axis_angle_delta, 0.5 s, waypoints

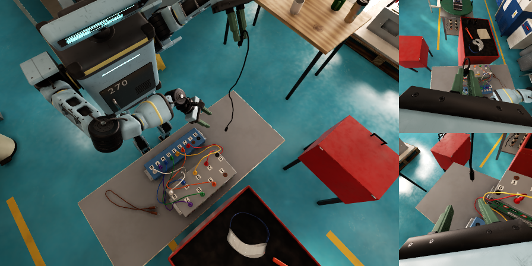R 422 196 247, 53 46 -71, 68 -73 2, 58. L 438 268 708, 68 -18 -71, -26 -97 0, 11. Base. Camera 734 -132 1149, -29 26 -92, 63 77 2

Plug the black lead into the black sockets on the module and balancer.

left position: 0.0 0.0 0.0; gripper: 0.0
base: 0.0 0.0 0.0
